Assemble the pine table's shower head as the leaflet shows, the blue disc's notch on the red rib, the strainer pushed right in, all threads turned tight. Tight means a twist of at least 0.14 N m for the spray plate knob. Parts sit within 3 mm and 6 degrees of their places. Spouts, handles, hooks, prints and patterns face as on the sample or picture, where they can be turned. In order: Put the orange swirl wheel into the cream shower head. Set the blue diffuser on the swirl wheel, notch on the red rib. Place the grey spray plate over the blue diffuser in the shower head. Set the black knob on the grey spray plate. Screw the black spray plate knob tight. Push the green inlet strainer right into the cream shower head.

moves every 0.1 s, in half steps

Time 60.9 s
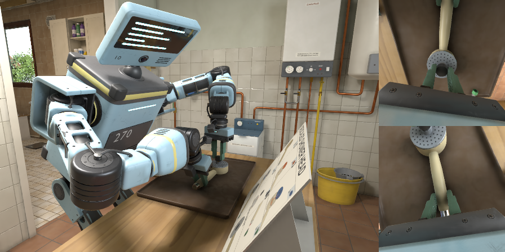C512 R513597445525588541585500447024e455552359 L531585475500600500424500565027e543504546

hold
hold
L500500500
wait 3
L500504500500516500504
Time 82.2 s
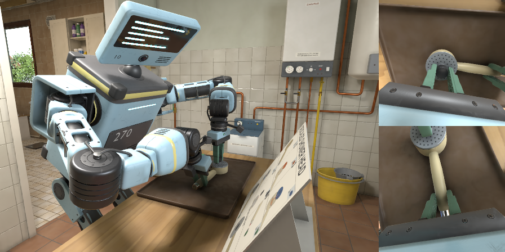C512 R513597445525588541585500448024e455552359 L532588475500600500433500425026e545515548

L498502500502608500500
L500502500500596498500
L500500500500560498500
hold
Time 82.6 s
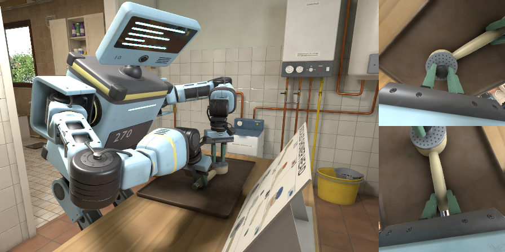C512 R513597445525588541585500448024e455552359 L531588475500600499402500481026e545517549

hold
hold
L500500500502502500510
L500500500502498500500e500494498
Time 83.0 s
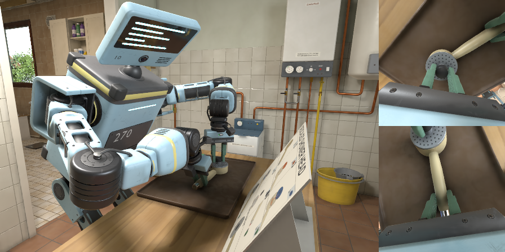C512 R513597445525588541585500448024e455552359 L531588475500600500401500483035e545517549

L500500500500462500500e498488496
L500500500500422500500
L500500500500400500500
L500500500500390500500
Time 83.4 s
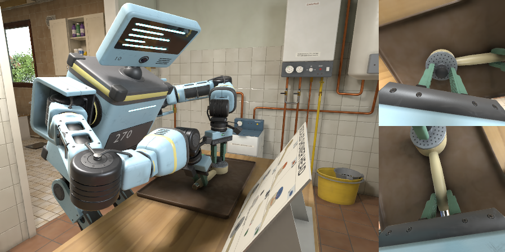C512 R513597445525588541585500448024e455552359 L531588475500600500426500432036e545515548

L500500500500386500500e500496500
L500500500498386500500
L500500500498386500500e498490500
L500502500500388500500
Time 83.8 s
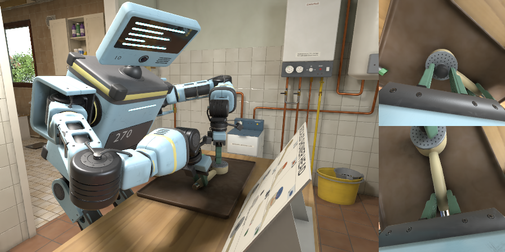C512 R513597445525588541585500448024e455552359 L531588475500600500491500400036e545514548

L500498500500388500500
L500498500498386500500e498492500
L500500500498386500500
L500500500500388500500
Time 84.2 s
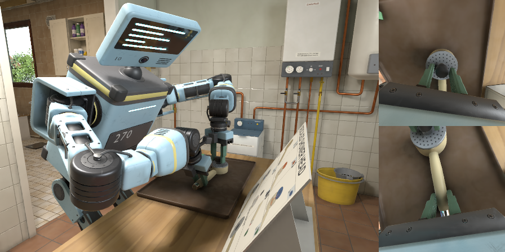C512 R513597445525588541585500448024e455552359 L531588475500600500575500434036e545513548

L500500500500388500500
L500500500498386500500e498490498
L500500500498386500500
L500500500500388500500
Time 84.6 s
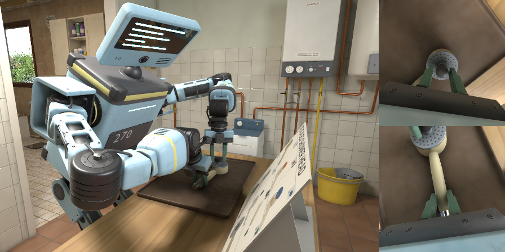C512 R513597445525588541585500448024e455552359 L531588475501600500599500511036e545512548

L500500500500386502500e500496498
L500500500498386500500
L500500500498386500500e498492498
L500502500500388500500
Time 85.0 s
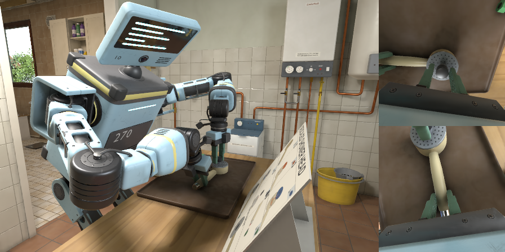C512 R513597445525588541585500448024e455552359 L531588475500600500558500581036e545511547

L500500500500388500500
L500500500500388500500e498488496
L500500500498386500500
L500498500498386500500
